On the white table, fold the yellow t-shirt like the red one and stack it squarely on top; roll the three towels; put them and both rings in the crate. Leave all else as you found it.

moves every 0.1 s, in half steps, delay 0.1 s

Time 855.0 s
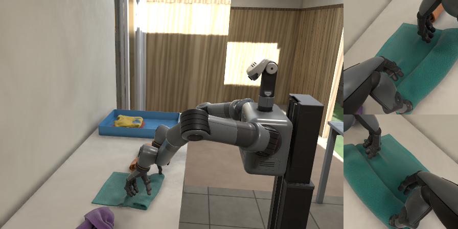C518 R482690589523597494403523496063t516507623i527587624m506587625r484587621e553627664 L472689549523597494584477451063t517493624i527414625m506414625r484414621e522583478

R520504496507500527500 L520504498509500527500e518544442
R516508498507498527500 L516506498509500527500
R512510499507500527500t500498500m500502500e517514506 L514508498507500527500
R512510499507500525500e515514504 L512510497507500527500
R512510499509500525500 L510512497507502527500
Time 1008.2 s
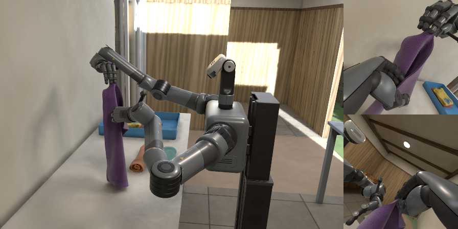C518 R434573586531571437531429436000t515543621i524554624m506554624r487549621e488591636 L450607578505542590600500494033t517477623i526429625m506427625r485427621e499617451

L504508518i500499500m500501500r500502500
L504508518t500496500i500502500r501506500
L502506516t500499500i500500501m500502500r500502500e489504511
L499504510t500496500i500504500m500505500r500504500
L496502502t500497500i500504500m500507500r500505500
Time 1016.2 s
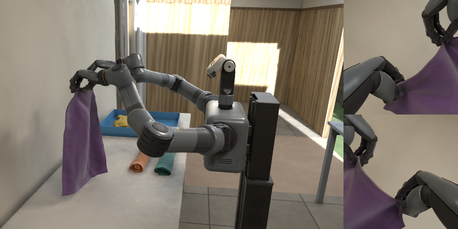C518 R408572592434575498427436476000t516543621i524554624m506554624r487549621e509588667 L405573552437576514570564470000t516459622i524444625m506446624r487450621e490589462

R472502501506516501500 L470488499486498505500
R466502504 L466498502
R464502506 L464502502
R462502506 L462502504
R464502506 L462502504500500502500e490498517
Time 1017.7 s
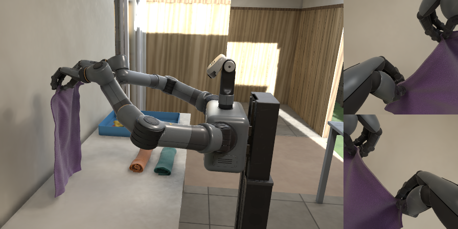C518 R390573594434574507426436480000t515543621i524554624m506554624r487549621e499588656 L386572553434574507568564465000t516459622i524444625m506446624r487450621e483588473

hold
hold
hold
hold
hold
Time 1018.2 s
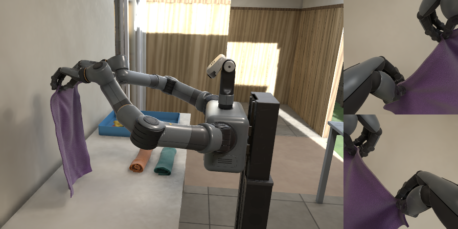C518 R390573594434574507426436480000t515543621i524554624m506554624r487549621e499588656 L386572553434574507568564465000t516459622i524444625m506446624r487450621e483588473

hold
hold
hold
hold
hold
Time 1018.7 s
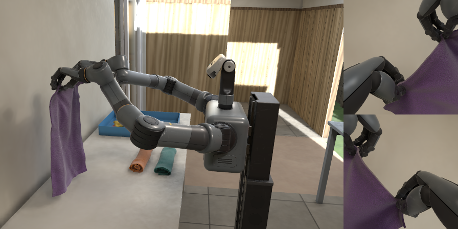C518 R390573594434574507426436480000t515543621i524554624m506554624r487549621e499588656 L386572553434574507568564465000t516459622i524444625m506446624r487450621e483588473

hold
hold
hold
hold
hold
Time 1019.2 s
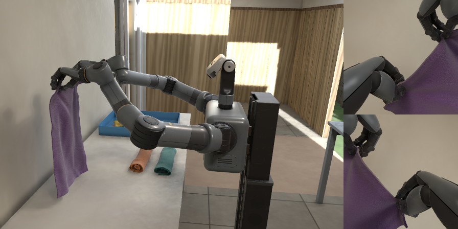C518 R390573594434574507426436480000t515543621i524554624m506554624r487549621e499588656 L386572553434574507568564465000t516459622i524444625m506446624r487450621e483588473

hold
hold
hold
hold
hold
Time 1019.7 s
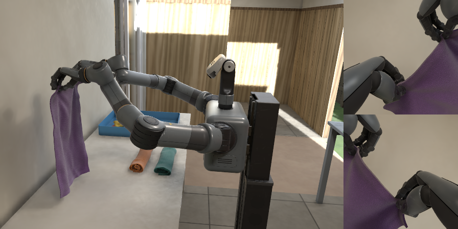C518 R390573594434574507426436480000t515543621i524554624m506554624r487549621e499588656 L386572553434574507568564465000t516459622i524444625m506446624r487450621e483588473

hold
hold
hold
hold
hold
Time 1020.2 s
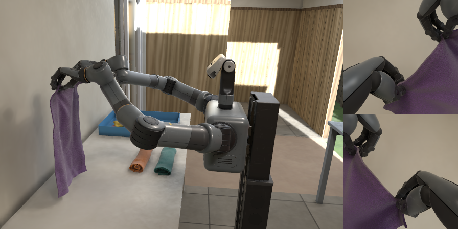C518 R390573594434574507426436480000t515543621i524554624m506554624r487549621e499588656 L386572553434574507568564465000t516459622i524444625m506446624r487450621e483588473

hold
hold
hold
hold
hold
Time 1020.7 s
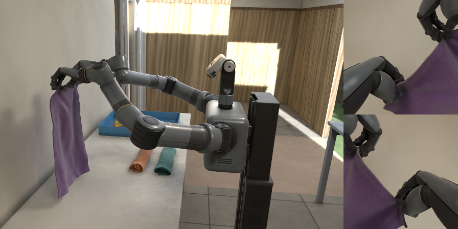C518 R390573594434574507426436480000t515543621i524554624m506554624r487549621e499588656 L386572553434574507568564465000t516459622i524444625m506446624r487450621e483588473

hold
hold
hold
hold
hold
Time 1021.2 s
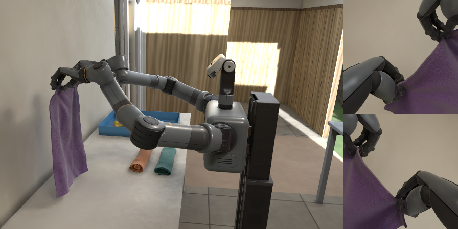C518 R390573594434574507426436480000t515543621i524554624m506554624r487549621e499588656 L386572553434574507568564465000t516459622i524444625m506446624r487450621e483588473

hold
hold
hold
hold
hold
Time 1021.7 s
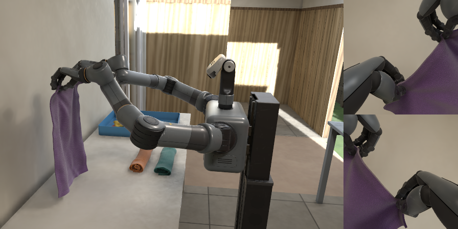C518 R390573594434574507426436480000t515543621i524554624m506554624r487549621e499588656 L386572553434574507568564465000t516459622i524444625m506446624r487450621e483588473

hold
hold
hold
R494500501 L494502501
R488502501 L488504501
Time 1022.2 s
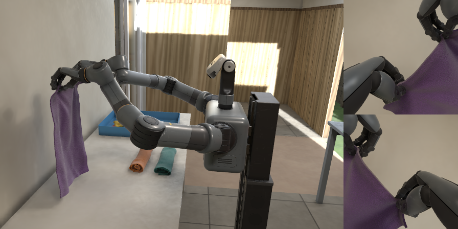C518 R390573594434574507426436480000t515543621i524554624m506554624r487549621e499588656 L386572553434574507568564465000t516459622i524444625m506446624r487450621e483588473

R484504502e497496494 L484506500
R484504504 L484508500
R486502503 L486508501
R488500501 L486506501
R486502501 L486506501
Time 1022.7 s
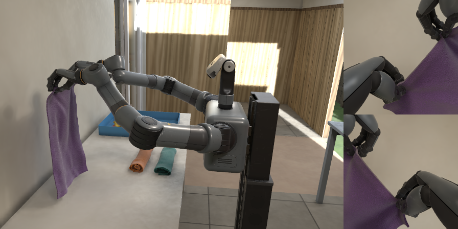C518 R385574595434575507426436480000t515543621i524554624m506554624r487549621e498588654 L381574554434574507568564465000t516459622i524444625m506446624r487450621e482589475

R484502504 L484506500
R484504502 L484508502
R486502501 L486508501
R486502501 L486506501
R488502503 L488504501
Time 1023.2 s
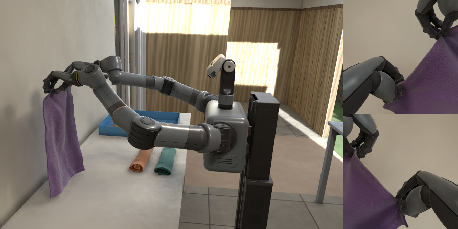C518 R381575595434575507426436480000t515543621i524554624m506554624r487549621e496588652 L377576554434575507568564465000t516459622i524444625m506446624r487450621e480590477

R492502501 L492502501
hold
hold
hold
hold
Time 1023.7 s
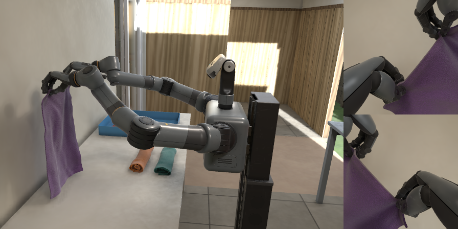C518 R380575595434574507426436480000t515543621i524554624m506554624r487549621e495589651 L376576554434574507568564465000t516459622i524444625m506446624r487450621e480591479

hold
hold
hold
hold
R502498500
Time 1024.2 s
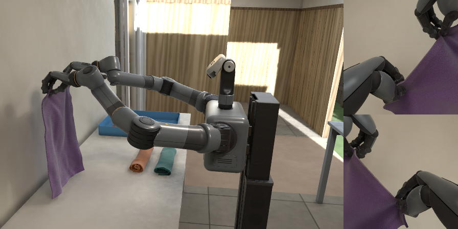C518 R380575596434574507426436480000t515543621i524554624m506554624r487549621e495589651 L376576554434574507568564465000t516459622i524444625m506446624r487450621e480591479

hold
hold
hold
hold
hold
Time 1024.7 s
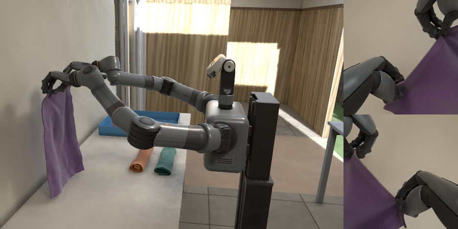C518 R380575595434574507426436480000t515543621i524554624m506554624r487549621e495589651 L376576554434574507568564465000t516459622i524444625m506446624r487450621e480591479

hold
hold
hold
hold
hold
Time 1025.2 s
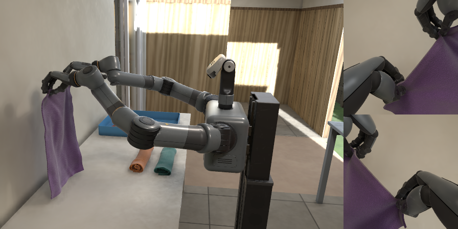C518 R380575595434574507426436480000t515543621i524554624m506554624r487549621e495589651 L376576554434574507568564465000t516459622i524444625m506446624r487450621e480591479

hold
hold
hold
hold
hold
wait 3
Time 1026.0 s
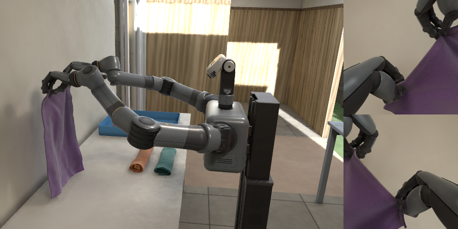C518 R380575595434574507426436480000t515543621i524554624m506554624r487549621e495589651 L376576554434574507568564465000t516459622i524444625m506446624r487450621e480591479

hold
hold
hold
hold
hold
hold
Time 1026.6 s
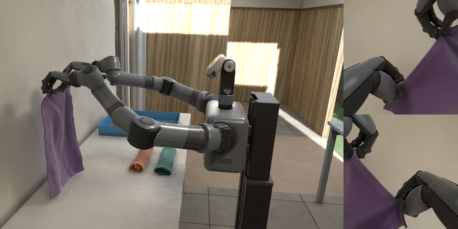C518 R380575595434574507426436480000t515543621i524554624m506554624r487549621e495589651 L376576554434574507568564465000t516459622i524444625m506446624r487450621e480591479

hold
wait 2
R502504500 L502504500
R504510500 L504510500
R504512500 L504512500
R504512500 L504512500
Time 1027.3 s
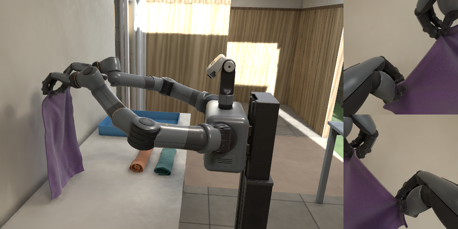C518 R380577595434574507426436480000t515543621i524554624m506554624r487549621e496589651 L376578554434574507568564465000t516459622i524444625m506446624r487450621e480591478

R504512500 L504512500
R504512500 L504512500
R504512500 L504512500
R504512500 L504512500
R504510500 L504512500
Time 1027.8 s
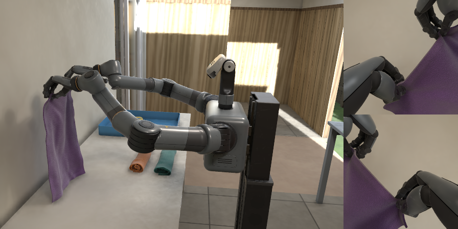C518 R381580595434574507426436480000t515543621i524554624m506554624r487549621e496591653 L377581554434574507568564465000t516459622i524444625m506446624r487450621e480593477

R504510500 L506510497
R508510499 L510508497e505500489
R514508501 L514508499e507496487
R518504500 L518506500
R518504498 L520506500
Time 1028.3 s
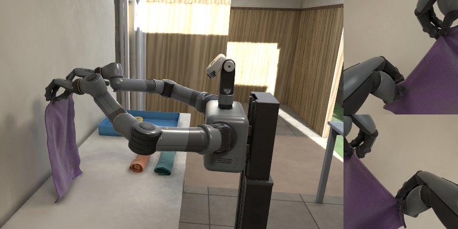C518 R383583595434574507426436480000t515543621i524554624m506554624r487549621e497593655 L379584554433574507568564465000t516459622i524444625m506446624r487450621e481594474

R518506498 L518504498
R518506498 L516506496
R516506498 L516506498
R518506496 L516506498
R518506498e509498511 L518506498
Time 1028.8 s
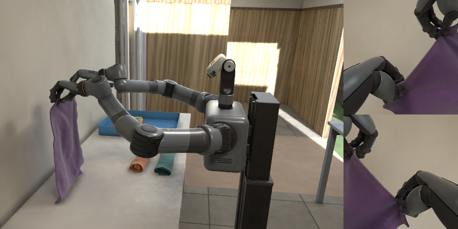C518 R388584595434574507426436480000t515543621i524554624m506554624r487549621e499594658 L384585553433574507568564465000t516459622i524444625m506446624r487450621e482595471

R518506498e511496513 L518506498
R520508498 L520508498
R522510498 L522510498
R524512497 L524512497
R524512497 L524510497
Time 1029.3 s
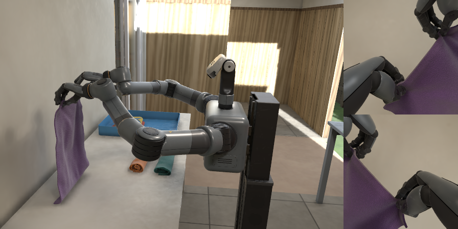C518 R393587594433574507426436480000t515543621i524554624m506554624r487549621e501594661 L389588553433574507568564465000t516459622i524444625m506446624r487450621e484596468

R524510497 L524510497
R524510497 L524512497
R524512497 L524512497
R522512498 L522510498
R512506499
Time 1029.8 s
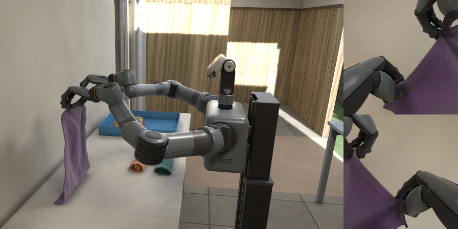C518 R399590593433574507426436480000t515543621i524554624m506554624r487549621e504595664 L395591552433574507568564465000t516459622i524444625m506446624r487450621e487597464

R504502500 L504504500
hold
L500500500
hold
R504500500 L504498500
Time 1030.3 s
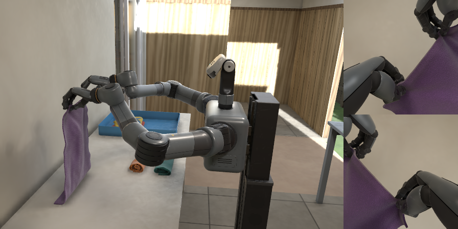C518 R400591593434574507426436480000t515543621i524554624m506554624r487549621e504596665 L396592552434574507568564465000t516459622i524444625m506446624r487450621e487598463

R512504499 L510504499
R518510498 L518510498
R524516497 L524516497e511500487
R526520497 L526520497e512500485
R526522497 L524524497500500498500
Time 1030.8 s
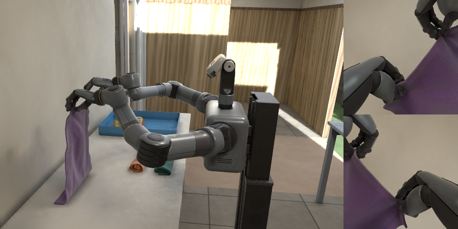C518 R404593593434574507426436480000t515543621i524554624m506554624r487549621e506597666 L400594551433574507568564465000t516459622i524444625m506446624r487450621e489598461

R524524497 L524524497
R522522498500500498500 L524522497
R524522497e511500509 L524522497
R526522495 L524522497
R526522495 L524522497500500498500
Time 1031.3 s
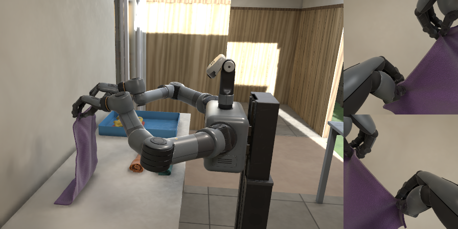C518 R411599592434575507426436480000t515543621i524554624m506554624r487549621e509599669 L407601551434575507569564465000t516459622i524444625m506446624r487450621e492600458

R524524497500500498500 L524522497
R522524500 L524522497
R524524497 L524524497
R524522497 L524522497
R526526497502502498500 L526526497500500498500
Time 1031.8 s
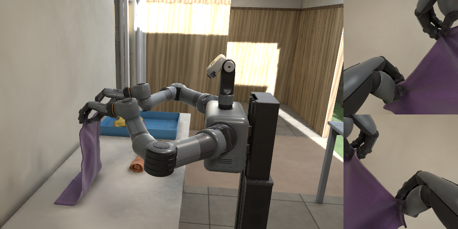C518 R417606591434575506425437480000t515543621i524554624m506554624r487549621e512601672 L413607550434575507569563465000t516459622i524444625m506446624r487450621e494602455

R528530497 L528528497
R528530497 L528530497e513500489
R528530497 L528530497e513502489
R528530495 L528530499
R528532497500500498500 L528532497500500498500
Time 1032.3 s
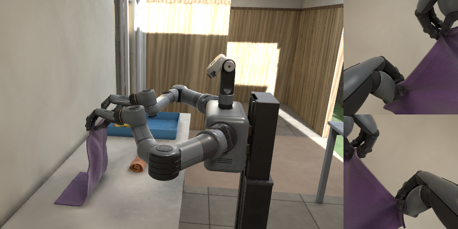C518 R425613591435576507425437480000t515543621i524554624m506554624r487549621e514604674 L420615549435576507570563465000t516459622i524444625m506446624r487450621e498604452

R528532497 L528530497
R528530497 L528530497
R528530497e509508507 L528530497
R528530497e509506505 L528530497
R530532497 L528530497498500498500
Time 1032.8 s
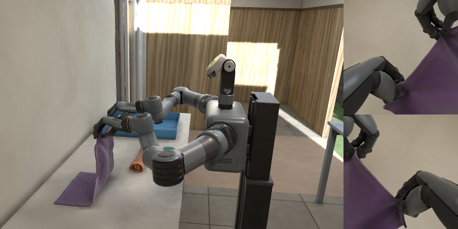C518 R432622590436576507424438480000t515543621i524554624m506554624r487549621e517607676 L428623549435576507570563465000t516459622i524444625m506446624r487450621e501607449

R528532497500500498500 L528530497
R528532497 L528530499
R526528497 L526528497
R516518498 L516518498
hold
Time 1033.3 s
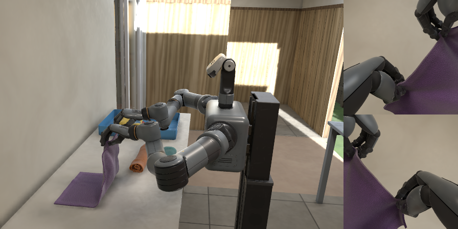C518 R440630589436577507424438481000t515543621i524554624m506554624r487549621e519611677 L435631548436577506570562465000t516459622i524444625m506446624r487450621e503610447

hold
hold
hold
hold
hold
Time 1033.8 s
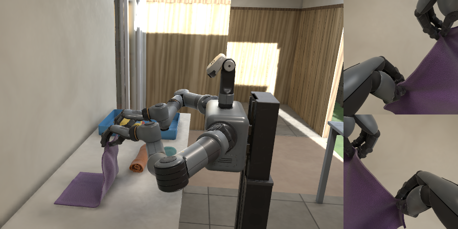C518 R440630589436577507424438481000t515543621i524554624m506554624r487549621e519611677 L435631548436577506570562465000t516459622i524444625m506446624r487450621e503610447

hold
hold
hold
hold
hold
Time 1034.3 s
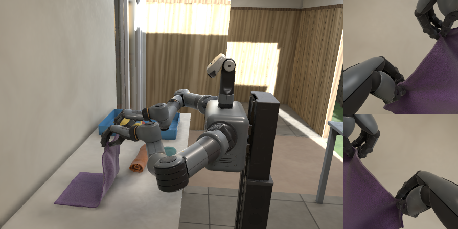C518 R440630589436577507424438481000t515543621i524554624m506554624r487549621e519611677 L435631548436577506570562465000t516459622i524444625m506446624r487450621e503610447

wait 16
R500500500
R496500500 L496500500 B498500500
R492500501 L492500501 B496500500
R492498501 L490498501 B495500500
R490498501 L490498501 B494500500
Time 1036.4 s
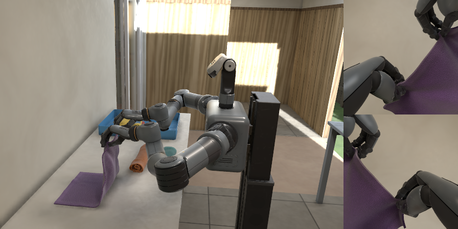C518 R440630589436577507424438481000t515543621i524554624m506554624r487549621e520611677 L435631548436577506570562465000t516459622i524444625m506446624r487450621e504611447

R484500502 L486500501 B492500500
R480500502 L482500502 B491500500
R480498502 L480498500 B490500500
R478498502 L478498502 B489500500
R476498503e491494495 L474500503 B487500499
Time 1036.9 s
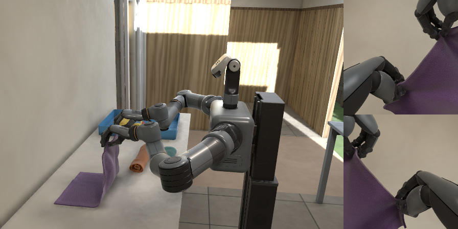C518 R439630589436577507424438480000t515543621i524554624m506554624r487549621e523612676 L434631548436577506570562465000t516459622i524444625m506446624r487450621e506611448

R472498503 L472500503e491498507 B486500499
R472500505 L472498503e489498509 B486500499
R470500503 L470498503e489500509 B485500500
R468500503 L468502503e489504509 B484500500
R466496504 L466500504e489504509 B484500500
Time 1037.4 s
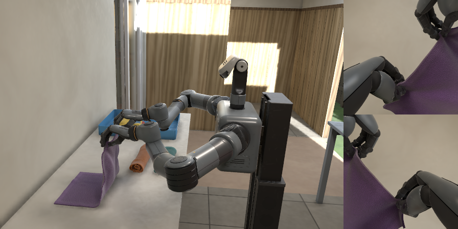C518 R439630589436577507424439481000t515543621i524554624m506554624r487549621e528611674 L434631548436577506570562465000t516459622i524444625m506446624r487450621e511612450

R468498503 L468498503e487504511 B484500500
R466500504 L466498504e487502511 B483500500
R466500506 L466500504 B483500500
R468498503 L468498503 B483500500
R468498503 L468498503 B483500500
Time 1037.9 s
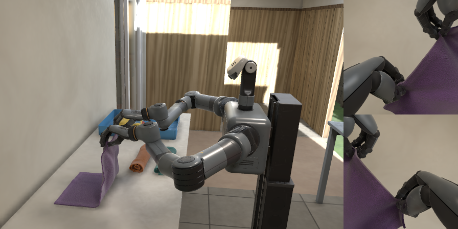C518 R439630590436577507424439481000t515543621i524554624m506554624r487549621e534612671 L434631548436577506570561465000t516459622i524444625m506446624r487450621e516613452

R468500503 L468500501 B484500499
R468500505 L468500503 B485500499
R468500505 L468500505 B485500500
R470500505 L470500503 B485500500
R474498503e489494491 L474498501 B486500500
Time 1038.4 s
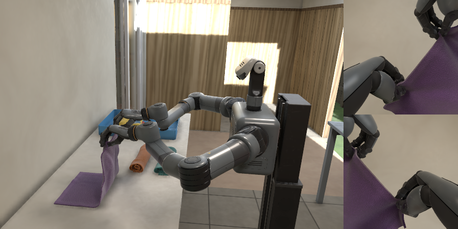C518 R439630590436577507423439481000t515543621i524554624m506554624r487549621e539613667 L434631549436577506570561464000t516459622i524444625m506446624r487450621e521614455

R476498501 L476498501e491498511 B488500500
R478498502 L478500502e493496509 B489500500
R478500502 L478502502e493500509 B490500500
R482502504 L482504502e493504509 B491500500
R486498502 L484498502e495502507 B492500500
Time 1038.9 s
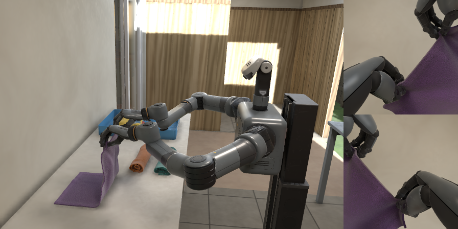C518 R439630590436577507424439481000t515543621i524554624m506554624r487549621e543611664 L433631548436577506570562465000t516459622i524444625m506446624r487450621e525614457

R488498501 L488498501e496500504 B493500500
R490500501 L492500501e496500504 B495500500
R494500501 L494500501e498500502 B497500500
R496500500 Le498500502
hold
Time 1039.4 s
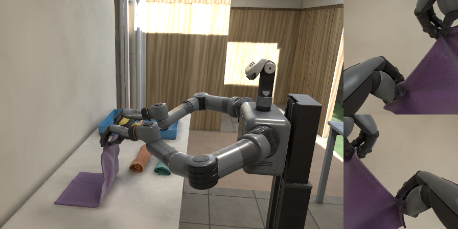C518 R439630590436577507424438480000t515543621i524554624m506554624r487549621e545612663 L434631548436577506570562465000t516459622i524444625m506446624r487450621e527614458

hold
L500500500
hold
hold
hold
